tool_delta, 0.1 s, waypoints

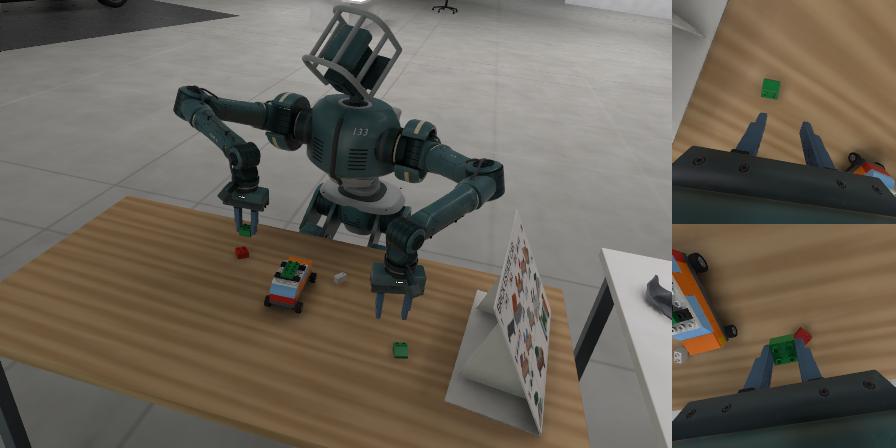R -186 708 1159, 1 100 0, -97 0 25, 31. L 178 725 868, 0 100 4, -100 0 -1, 47. Base. Camera 828, 4 50 86, 100 -7 0

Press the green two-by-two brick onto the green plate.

R534449487500500504471 L519474523500501499500
